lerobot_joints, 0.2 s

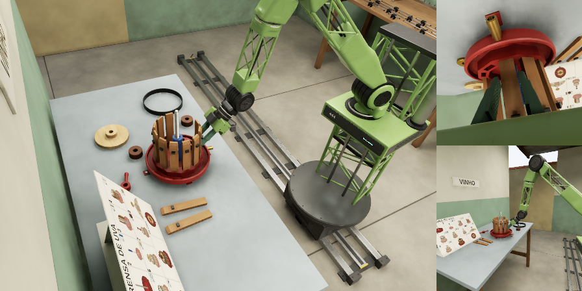R joints 18 41 127 -13 -33 4, 829 -212 895, 70 -9 -71, 12 99 0, 35. Torso joints 638. Base. Camera 1349 596 1819, -44 -57 -70, -83 56 7
{"j1.pos": 17.6, "j2.pos": 41.2, "j3.pos": 126.9, "j4.pos": -13.4, "j5.pos": -33.4, "j6.pos": 3.6, "grip.pos": 33, "t1.pos": 638.4, "forward.pos": 0.0, "left.pos": 0.0, "turn_left.pos": 0.0}

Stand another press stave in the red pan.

{"j1.pos": 17.6, "j2.pos": 41.2, "j3.pos": 126.9, "j4.pos": -13.5, "j5.pos": -33.3, "j6.pos": 3.7, "grip.pos": 42, "t1.pos": 638.4, "forward.pos": 0.0, "left.pos": -0.2, "turn_left.pos": 0.0}
